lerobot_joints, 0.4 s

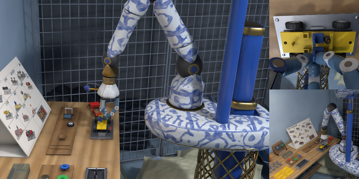R joints -11 24 -15 135 19 20 99, 390 -12 77, 5 1 -100, -49 -87 -3, 0, tips 0 -9 146, 8 4 146, -5 3 145. Torso joints 540. Base. Camera 317 1403 765, -3 -93 -37, -100 1 5
{"j1.pos": -11.0, "j2.pos": 23.8, "j3.pos": -14.9, "j4.pos": 135.3, "j5.pos": 19.3, "j6.pos": 20.0, "j7.pos": 99.0, "grip.pos": 0, "thumb_x.pos": 0.0, "thumb_y.pos": -9.0, "thumb_z.pos": 145.8, "index_x.pos": 7.7, "index_y.pos": 4.3, "index_z.pos": 145.7, "middle_x.pos": -5.3, "middle_y.pos": 3.2, "middle_z.pos": 145.0, "t1.pos": 540.3, "forward.pos": 0.0, "left.pos": 0.0, "turn_left.pos": 0.0}

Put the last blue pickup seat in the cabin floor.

{"j1.pos": -10.9, "j2.pos": 24.3, "j3.pos": -14.5, "j4.pos": 135.3, "j5.pos": 18.3, "j6.pos": 19.4, "j7.pos": 97.3, "grip.pos": 0, "thumb_x.pos": 0.0, "thumb_y.pos": -1.9, "thumb_z.pos": 141.8, "index_x.pos": 0.6, "index_y.pos": -3.7, "index_z.pos": 140.6, "middle_x.pos": -2.3, "middle_y.pos": 2.2, "middle_z.pos": 143.0, "t1.pos": 540.3, "forward.pos": 0.0, "left.pos": 0.0, "turn_left.pos": 0.0}
